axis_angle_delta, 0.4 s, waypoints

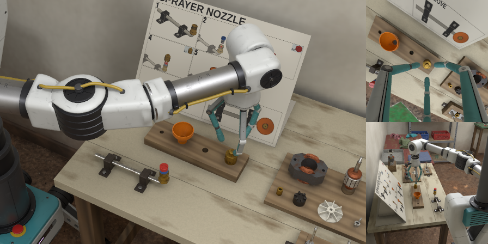R 660 156 95, 0 0 -100, 100 3 0, 46, tips 0 -29 199, 25 15 200, -26 15 199. Camera 890 -743 1123, -26 64 -73, 91 42 5

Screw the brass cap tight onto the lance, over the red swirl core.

position: 0.0 0.1 -4.0; gripper: 4.6; thumb: 0.0 0.1 0.0; index: -0.1 -0.1 0.0; middle: 0.1 0.0 0.0
